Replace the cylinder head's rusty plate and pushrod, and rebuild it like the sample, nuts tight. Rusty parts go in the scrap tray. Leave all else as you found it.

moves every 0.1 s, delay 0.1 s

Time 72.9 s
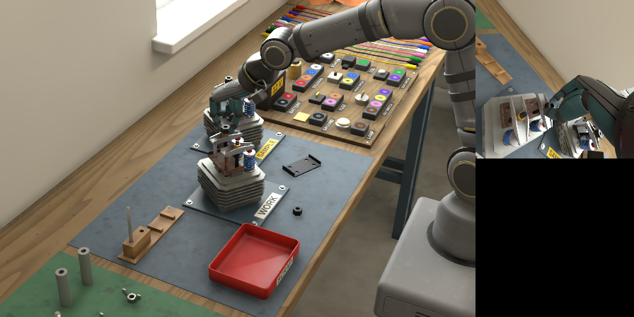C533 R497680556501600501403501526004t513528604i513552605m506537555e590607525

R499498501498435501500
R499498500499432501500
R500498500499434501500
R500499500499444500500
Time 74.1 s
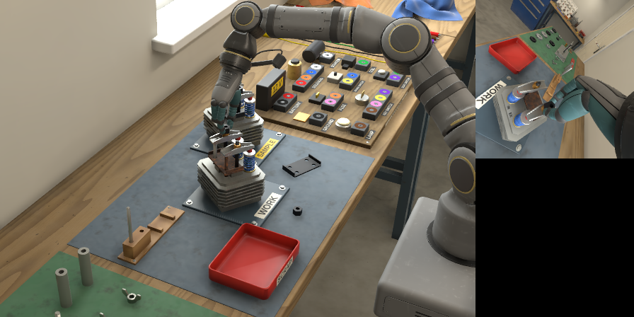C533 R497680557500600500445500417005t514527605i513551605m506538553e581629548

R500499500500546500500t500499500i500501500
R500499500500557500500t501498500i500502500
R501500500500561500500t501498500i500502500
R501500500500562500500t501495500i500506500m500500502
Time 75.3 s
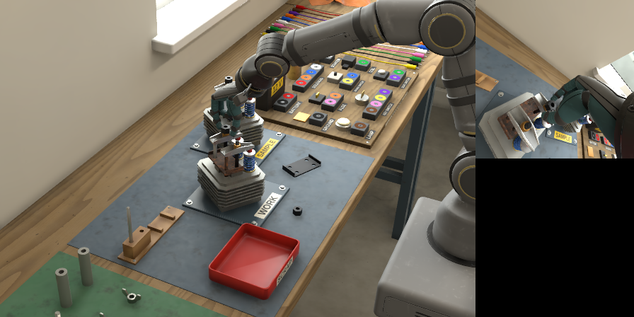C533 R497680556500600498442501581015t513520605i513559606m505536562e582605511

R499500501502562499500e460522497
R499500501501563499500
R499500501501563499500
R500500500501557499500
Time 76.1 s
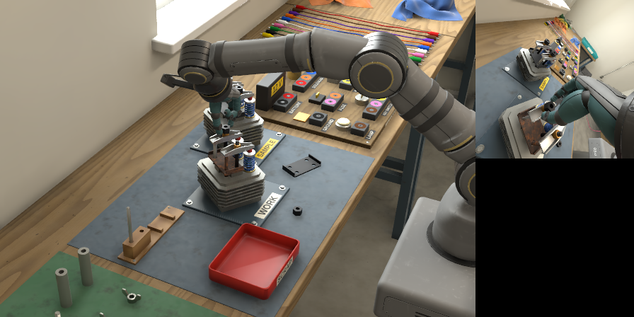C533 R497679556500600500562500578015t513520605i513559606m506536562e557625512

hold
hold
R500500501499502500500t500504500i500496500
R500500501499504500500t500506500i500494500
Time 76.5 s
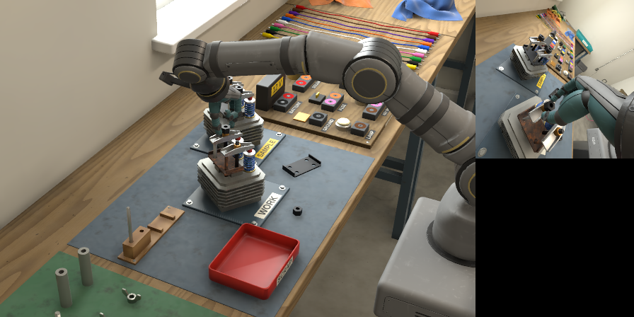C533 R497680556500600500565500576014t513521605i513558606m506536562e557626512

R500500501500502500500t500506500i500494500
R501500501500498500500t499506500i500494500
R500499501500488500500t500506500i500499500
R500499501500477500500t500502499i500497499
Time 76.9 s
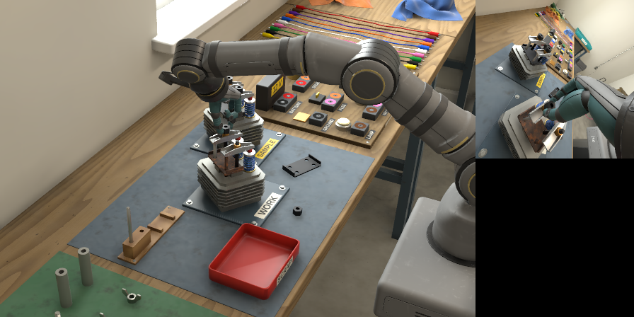C533 R497680557500600500564500577006t513527605i513553606m506536562e557625512

R500499501500460500500t500507497i501491497
R501499501500445500500t501513495i503485495m500500498
R501499500500435500500t501517494i503482494m500500497
R501499500500432500500
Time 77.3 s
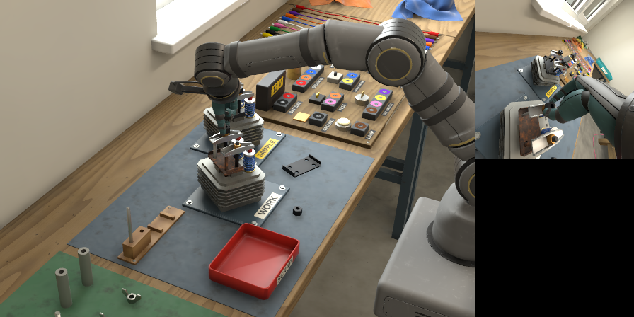C533 R497680557500600500511500599004t513527604i513551605m506536560e570612510

R501499500500431500500m500500497
R501499500499432500500m500500497
R501499500499436501500
R501500500499442501500m500500497
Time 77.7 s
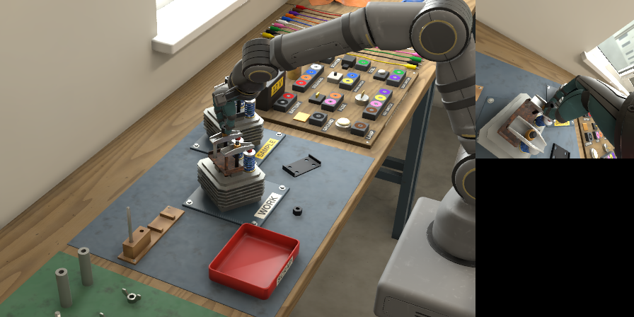C533 R497680556501600499435501576003t513528604i513552606m506536557e584605512

R500500501500446501500
R500500501500446500500
R500500501499445500500m500500498e513515551
R499499501498441500500
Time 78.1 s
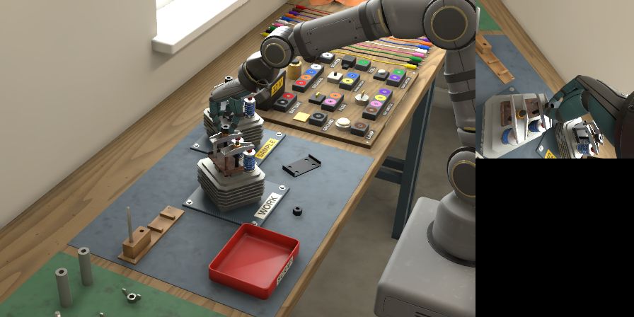C533 R497680556502600502402501520003t513528604i513552606m506536555e590606523

R499498501498436501500
R499498501498432501500i503483493m500501499
R499498501497432501500
R500499501498441500500
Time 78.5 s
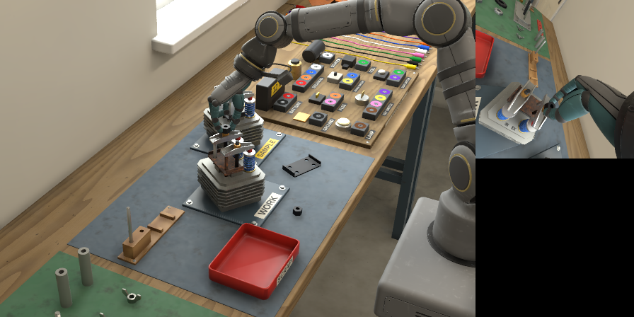C533 R497679556500600502416501445004t514527605i513551605m506537553e588619542

R500499501498454500500
R500499501499472500500
hold
R500499501499496499500
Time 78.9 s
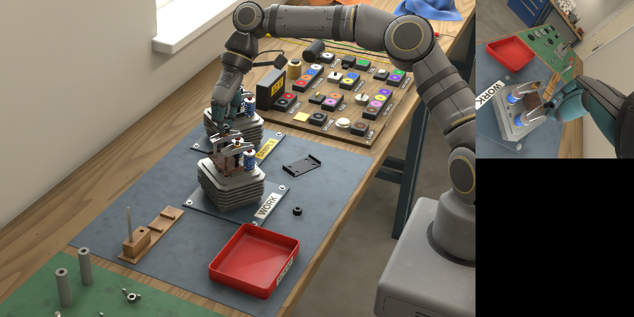C533 R497680556499600501446501416005t514527605i513551605m506537553e580630547

hold
hold
R500499501499505500500t499514495i502488496
R500499501499513500500t500505499i501495499
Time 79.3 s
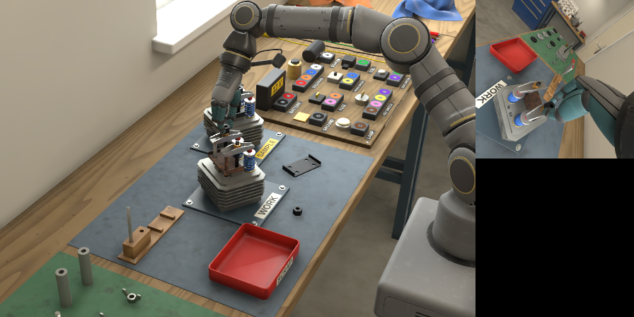C533 R497680556500600500446501416005t514527605i513551605m506537553e579630547

R500499500500530500500t500499500i500501500
R500499500500546500500i500501500
R500499500500557500500t500499500i499502500
R501500500499561500500t501498500i500502500
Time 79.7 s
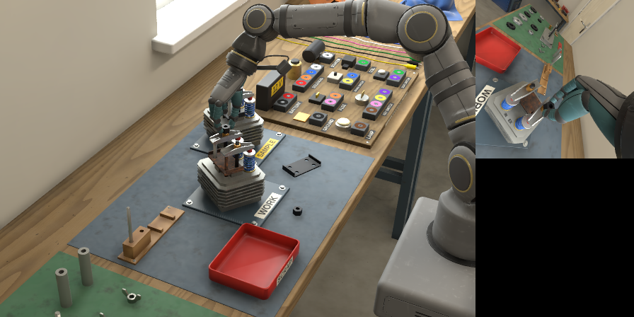C533 R497679556501600501414501448009t513524605i513553606m506537553e588619542

R500500500500562500500t501495500i500505500m500500501
R500501500500562500500t500495499i500506499m500500503
R500500501501559500500t499497499m500499506
R500499501501556501500i500501500m500499506
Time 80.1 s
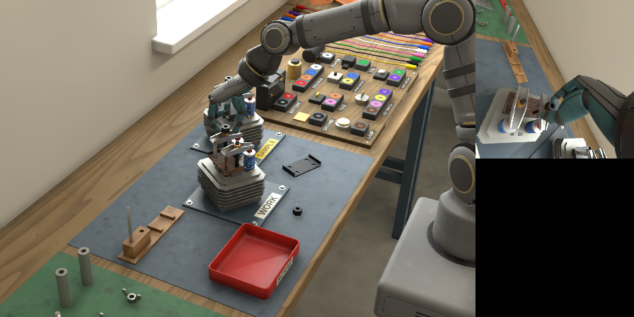C533 R497680556501600500402502520016t514520604i513559605m506537556e590606524

R499498500501554501500t499501500m499500506
R499498500501554501500
R499498500501555500500
R499498502501558500500m500500501
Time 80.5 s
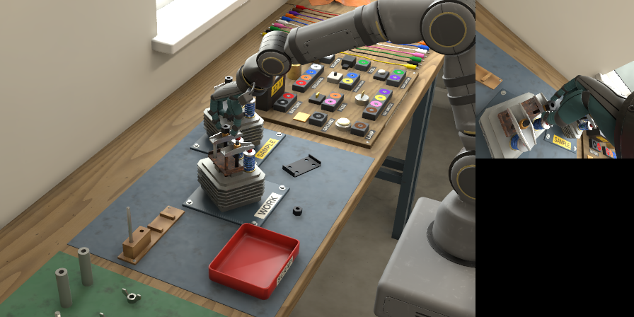C533 R497680556500600499434501575015t513520604i513559605m505537561e585604512

R499499502501561499500
R499500501501562499500
R499500500501562499500
R499500500501562499500
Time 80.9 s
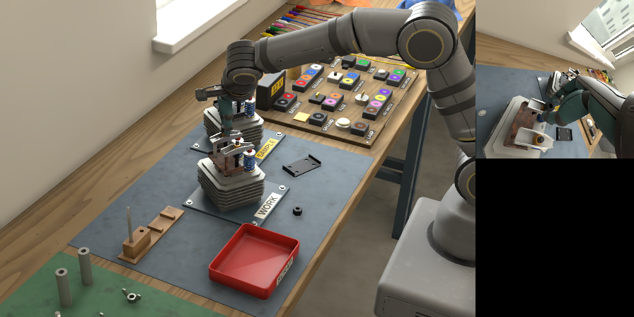C533 R497679557499600499501501600014t513520604i513558605m505537562e572610509

R499501500501558499500e454541506
R500501500501549499500
R501501500500536499500
R501500500500520499500
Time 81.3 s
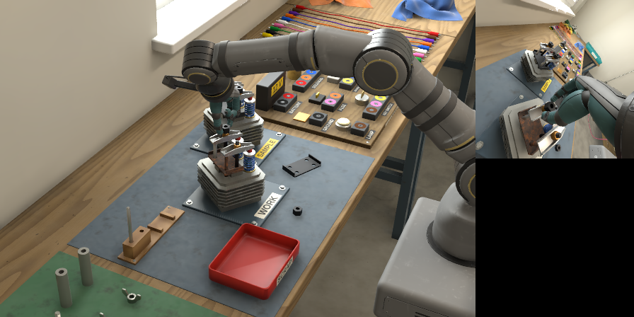C533 R497679557500600500559500581014t513520604i513558605m505537562e558624511

hold
hold
hold
hold
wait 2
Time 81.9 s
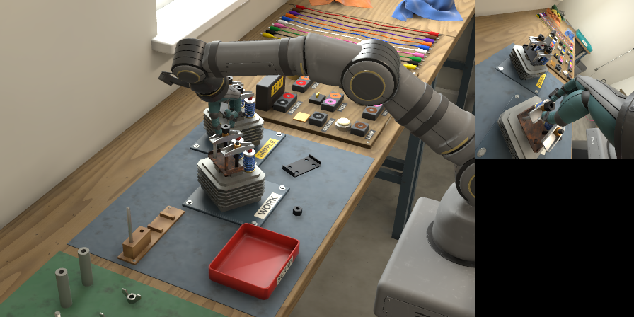C533 R497679556500600500564500576014t513520604i513558605m505537562e557626512

R501499502
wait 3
R500500500
hold
R500500500500501500500t500505500i500495500
R500500501500504500500
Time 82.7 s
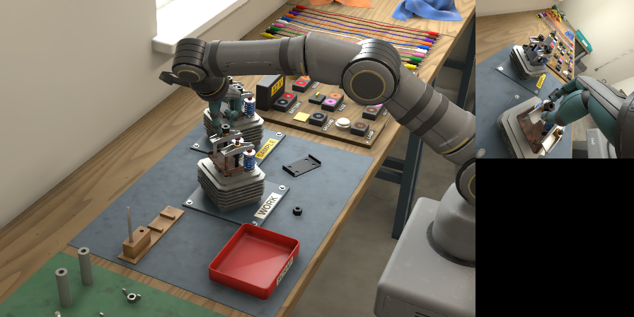C533 R497679557500600500564500576014t513521604i513558605m505537562e557626512

R501500501500505500500t500505500i500495500
R501500501500503500500t500504500i500495500
R501500500500495500500t499504500i500495500
R500499500500485500500t499499500
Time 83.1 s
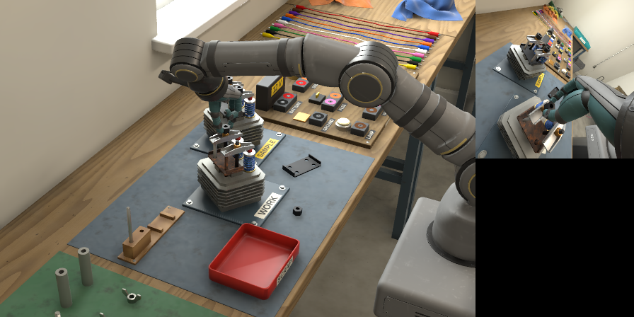C533 R497679557500600500568500574007t513525605i513553606m505537562e556627512

R500499500500471500500t500506498i501494498
R500499501500457501500t501512496i502489496m500500498
R500499501499447501500t502517494i503484493m500500497
R501499501499441500500
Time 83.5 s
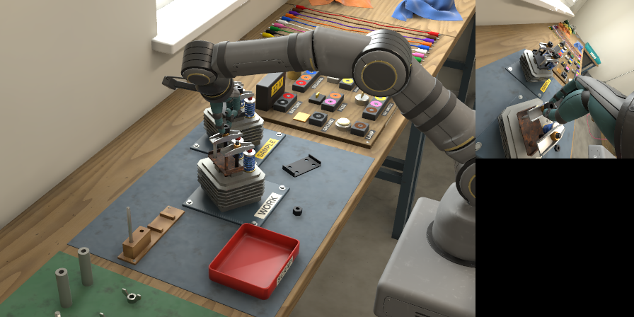C533 R497680557500600500536500593005t513526604i513551605m505537561e566616509

R500499500500440500500i503484494m500500497
R500499500500439500500t501517494
R500499500500440501500m500500497
R500499500499441501500
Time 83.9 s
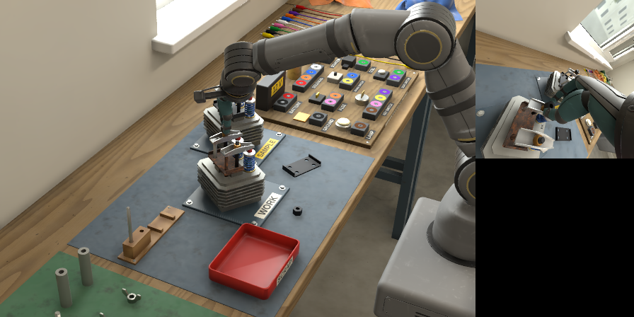C533 R497680557501600500465500594004t513527604i514551605m505537558e580606510

R500500500499442501500
R500500501500444500500t501515495m500500498
R500500501500446500500
R500500501500445500500e514511546
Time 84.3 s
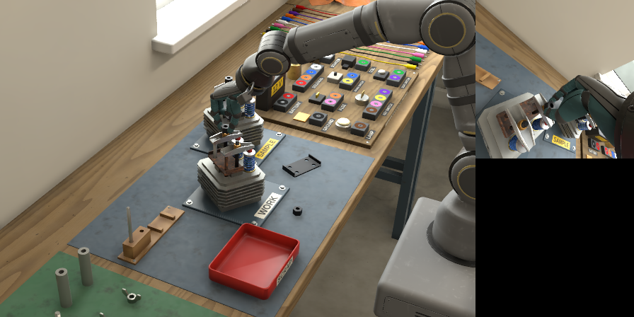C533 R497680557501600500414501550004t513528604i514552606m505537555e588605517

R500499501499442500500t502515495m500501498
R500498501498439501500
R500498501498439501500
R500499501498439501500
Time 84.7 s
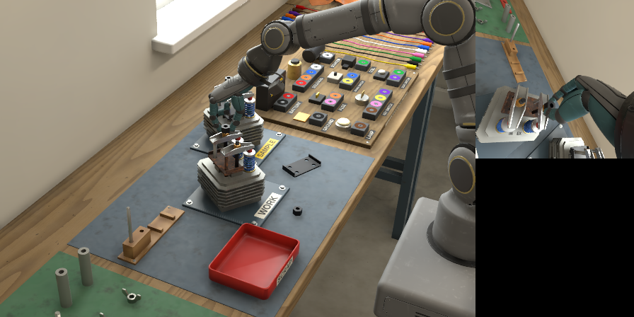C533 R497679557501600502401501484005t513527604i514552606m505538553e591612535

R500499501498440500500
R500499501499448500500
R500499501499458500500
R501500500500475500500
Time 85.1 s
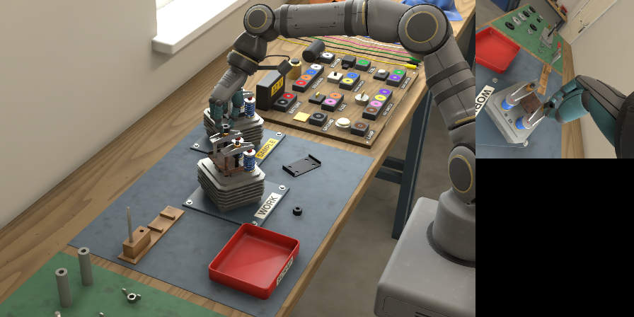C533 R497679557500600500434500425005t514527604i514551606m505538553e582627546

hold
hold
hold
R500499501500505500500t501511497i501487496
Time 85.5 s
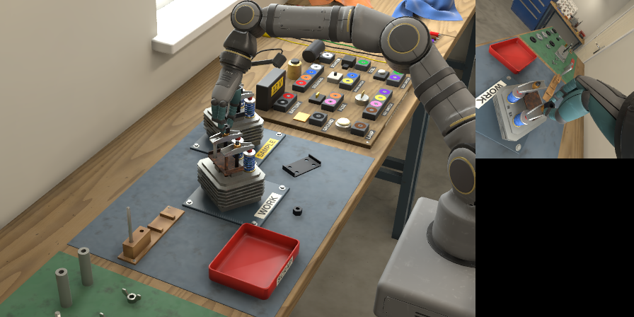C533 R497679557500600500447500415005t513527604i514551606m505538553e579630547

R500499501500512500500t500504499i500496499
R500499500500529500500t500499500i500501500
R500499500500545500500t500499500i500501500
R501499500500557500500t500498500i500502500
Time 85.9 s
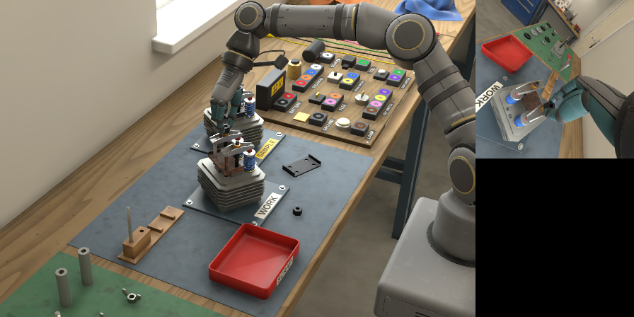C533 R497679557500600500431500428007t513526604i514553606m505538553e585623544

R501500500500561500500i500502500
R501500500500562500500t501496500i500505500m500500501
R500501501500562500500t500496500i499505499m500499505
R500500501501559500500m500498506
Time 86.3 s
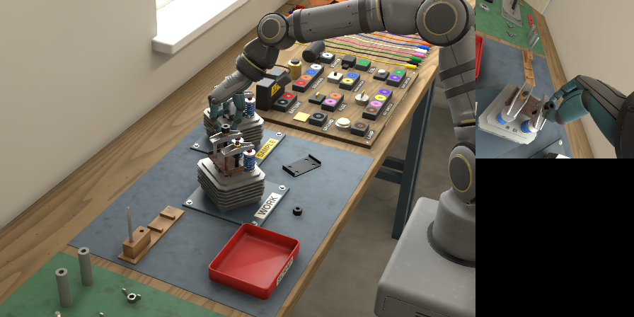C533 R497680557501600500400501492012t513523605i514557606m505538554e591608529

R499499500501556500500i499501500m500499506
R499497499501554501500m500500505
R499497500501554501500
R499498501501555500500
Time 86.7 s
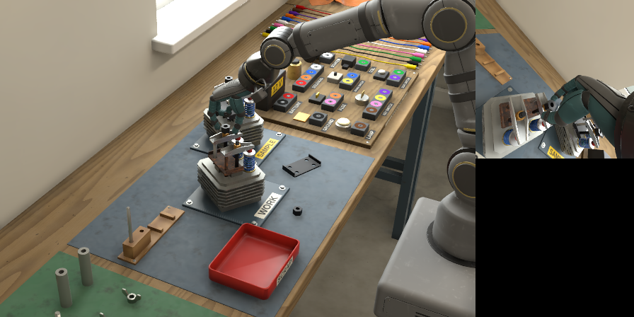C533 R497680556501600499418501557015t513520605i513559606m505536561e586604513

R499499502501558500500
R499500501501561499500
R499500501502562499500
R499500500501563499500
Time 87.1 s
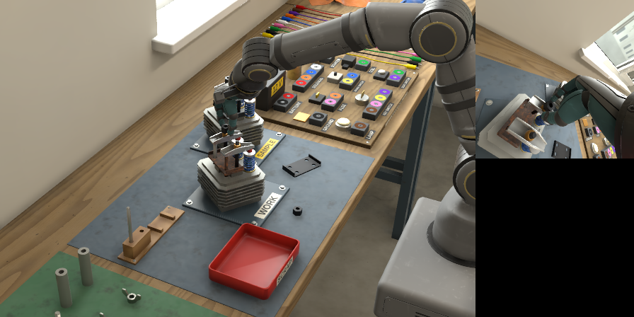C533 R497679557499600498473501596015t513520605i513559606m505536562e576608509

R499500500501562499500
R500500500501558499500
R500500500501549499500
R500501499500535499500
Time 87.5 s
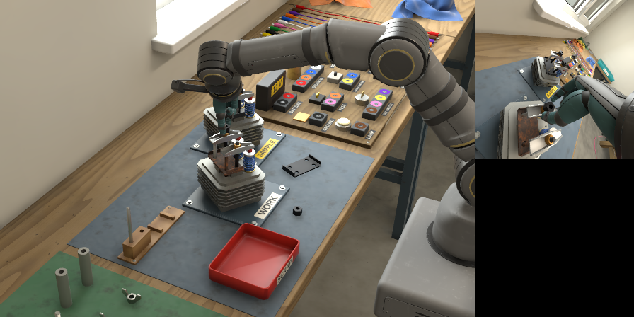C533 R497679557500600500544500590015t513520605i513559606m505536562e561621509

R500501500500520500500
R501500500
hold
hold
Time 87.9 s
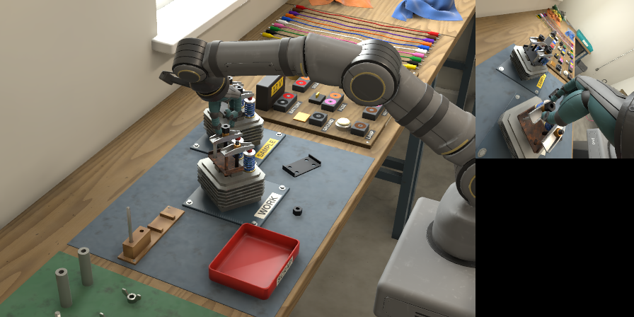C533 R497679557500600500565500576015t513520605i513559606m505536562e557626511

hold
R500500501500499500500t500505500i500494500
R500500501500498500500
R500500501500497500500t500505500i500493500
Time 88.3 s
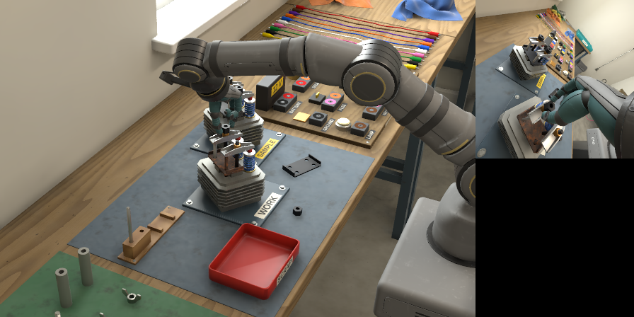C533 R497679557500600500564500577010t513523605i513555606m505537562e557626511

R500499501500496500500t500504500i501493500
R500499501500489500500t500504500i501493500
R500499501500478500500t500502499i501495498e517479499
R500500500500461500500t500508497i501490496m500500499
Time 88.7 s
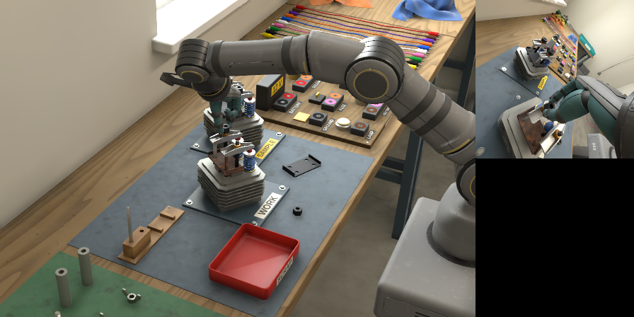C533 R497679557500600500554500584006t513525605i513552607m505537562e559622510

R500500500500446500500t501514495i502484493m500500497
R501499500500436500500t502517494i503483493
R501499500499432500500m500500497
R501499500499432500500t501516495i503484494m500500497
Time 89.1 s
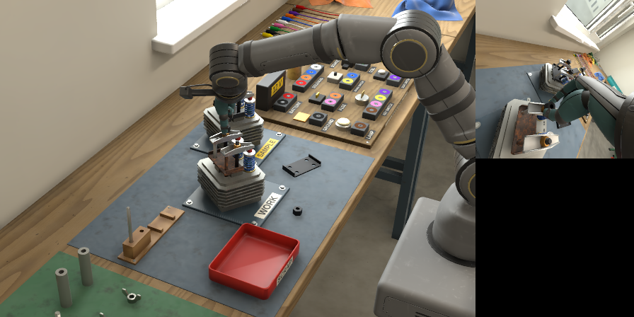C533 R497679557500600500487500599004t514526604i513550605m505537559e574609509

R501499500499433500500
R501499500500437501500t500515495m500500497
R501499500500442501500
R500500501500446501500
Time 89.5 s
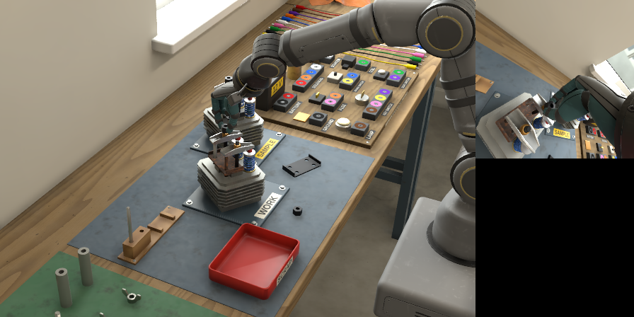C533 R497679556501600500422500562004t513528604i514552606m505537556e586604513

R500500501499446500500m500500498
R500499501499444500500
R500499501498440500500e506524558
R500498501498436501500i502482493m500501498
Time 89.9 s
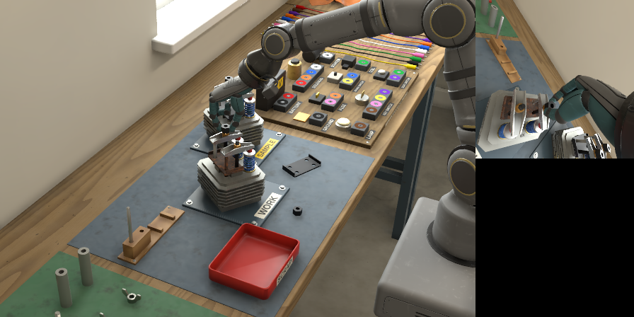C533 R497679556502600502400502500004t513528604i514552606m505537554e590608527

R500498502498433501500
R500498502498434501500
R500499502499443500500
R500499501499456500500
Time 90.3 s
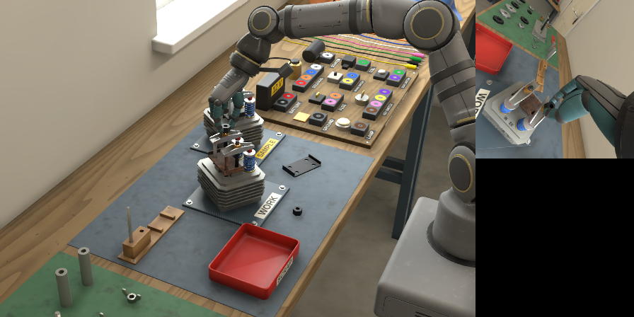C533 R497679557500600500428500430005t514527604i513551606m506538552e584623544

R501499501499473500500
hold
hold
hold
